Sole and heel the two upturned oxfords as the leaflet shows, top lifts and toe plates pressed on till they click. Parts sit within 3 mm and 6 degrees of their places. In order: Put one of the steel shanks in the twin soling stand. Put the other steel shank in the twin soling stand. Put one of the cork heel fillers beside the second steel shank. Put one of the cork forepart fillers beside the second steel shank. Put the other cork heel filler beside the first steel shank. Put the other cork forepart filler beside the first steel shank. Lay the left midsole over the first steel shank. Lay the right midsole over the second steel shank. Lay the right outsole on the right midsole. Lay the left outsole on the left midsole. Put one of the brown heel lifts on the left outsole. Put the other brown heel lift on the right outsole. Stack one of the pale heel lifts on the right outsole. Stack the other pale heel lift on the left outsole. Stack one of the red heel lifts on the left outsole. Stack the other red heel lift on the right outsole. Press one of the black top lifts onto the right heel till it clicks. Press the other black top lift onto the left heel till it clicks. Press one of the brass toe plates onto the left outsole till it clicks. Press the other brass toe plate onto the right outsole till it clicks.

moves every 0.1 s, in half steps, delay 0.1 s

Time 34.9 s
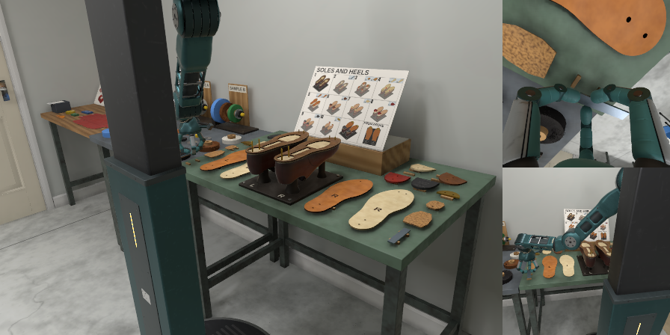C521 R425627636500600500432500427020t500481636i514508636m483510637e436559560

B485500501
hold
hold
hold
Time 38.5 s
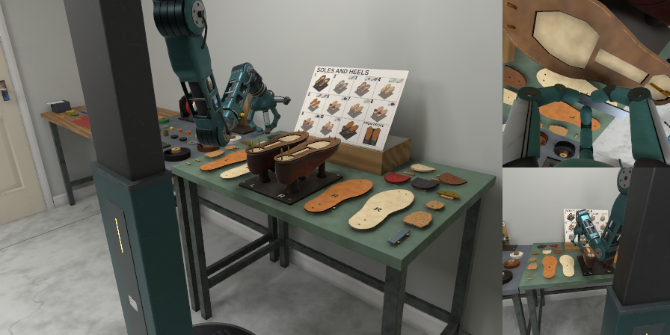C521 R507596596506600505422508438020t500481636i514508636m483510637e466575531

R531500468i496499498m506498496
R543500455i496499498m506498496
R544510453i496499498m506498496
R535520461i496499498m506498496
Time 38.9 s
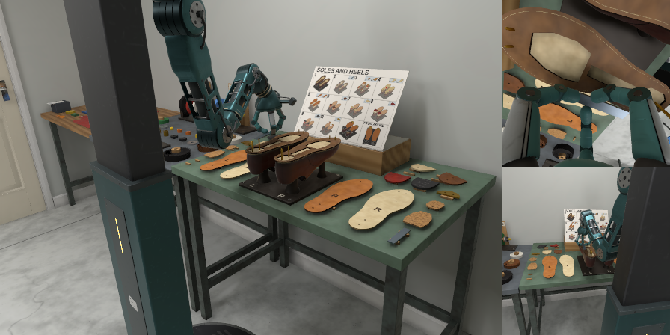C521 R513597589506600506422508438020t500481635i514508636m483510637e467576527

R519524479i496499498m506498496
R506520494i496499498m506498496
R500512500i496499498m506498496
Ri496499498m506498496
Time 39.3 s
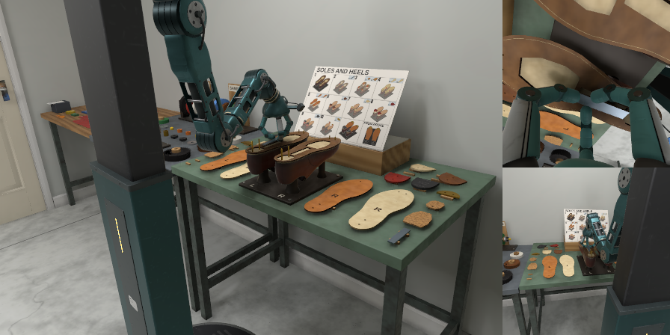C521 R517601585506600505422508438020t500481635i514508636m483510637e467577524

Ri496499498m506498496
Rt500501500i496499498m506498496
Ri496499498m506498496
R500502500i496499498m506498496
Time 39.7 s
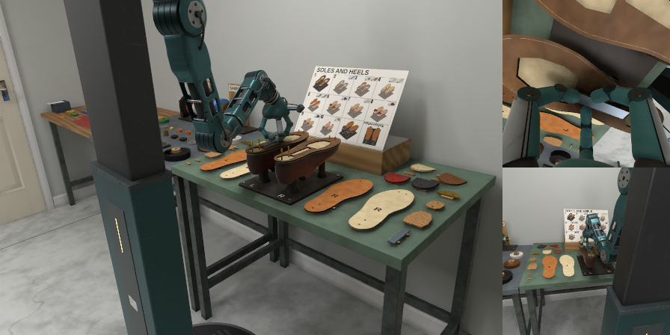C521 R517601585506600505422508438020t500481636i514508636m483510637e466577524

R500504500i496499498m506498496
R500506500i496499498m506498496
R500506500i496499498m506498496
Ri496499498m506498496
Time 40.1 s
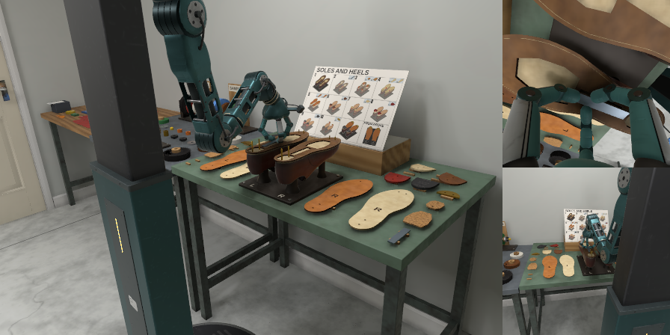C521 R517602585506600505422508438020t500481636i514508636m483510637e466577523

R501502498i496499498m506498496
Ri496499498m506498496
R500500500i496499498m506498496
Ri497500499m505499497
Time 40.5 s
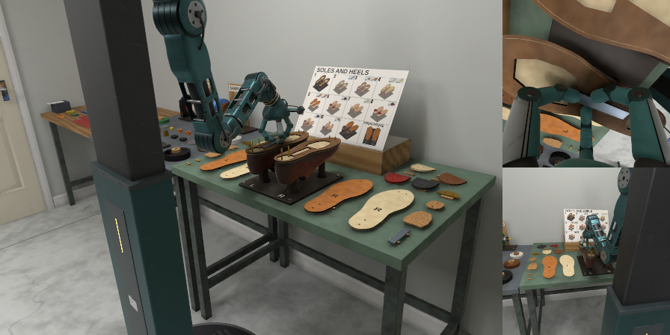C521 R517603585506600505422508438020t500481636i514508636m483510637e466577523

Rt500501500i499500500m502500499
Rt500499500i501500500m499500500
Rt500498500i501501500m499501500
Rt500497500i502501500m498501500
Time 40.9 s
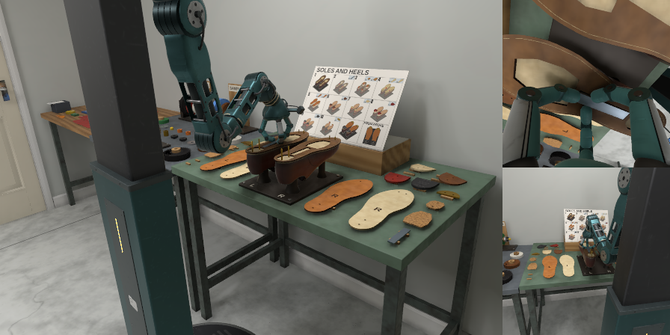C521 R517603585506600505422508438021t500480636i515509637m483510637e466577523

Rt500497500i503502500m497502500
Rt500494500i507504500m495503500
Ri510506500m495503500
Ri507504500
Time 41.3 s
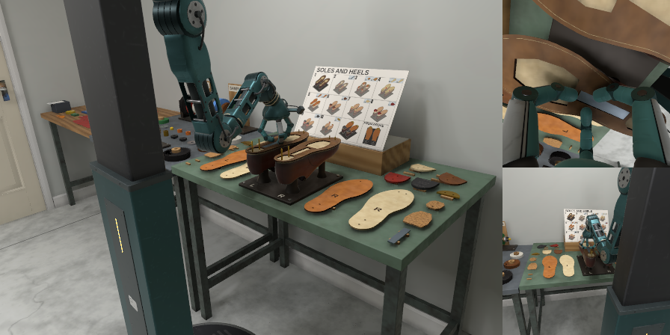C521 R517603585506600505422508438033t500475636i521512637m478512637e466577523

Ri503502500
hold
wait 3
R501488496500502500500t500495501i504502500m495503500
R505474489500504500500
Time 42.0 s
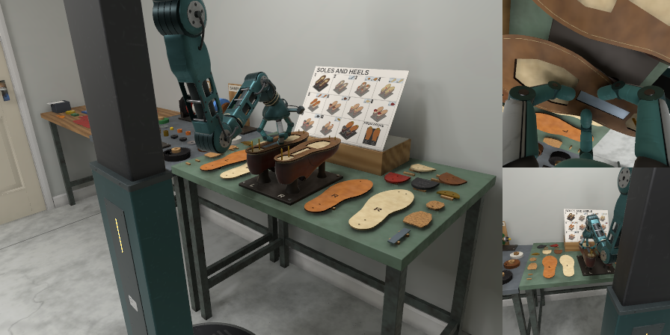C521 R517603585506600505422508438038t500473636i524514636m477513637e466577523

R519468466502510499500t500495500i504502500
R529472440504520501500t500498500
R533484420514540509500
R527494420526556516500
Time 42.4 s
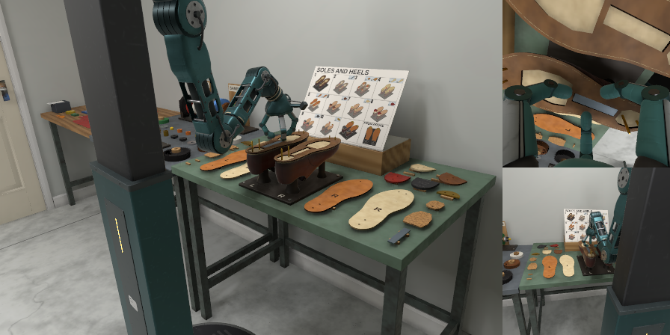C521 R521597576506600508415509448048t500468636i528516637m472516637e467577520

R519498439537566524500
R516496463546570529500
R518490482549572530500
R521486492552572529500
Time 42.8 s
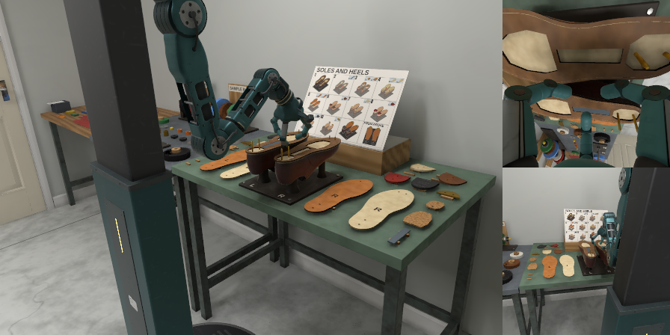C521 R525595566498593536400500496048t500468637i528516637m472516637e463579513

R531482495552572529500
R540478493554572529500
R547474489554570529500
R555474485554570529500
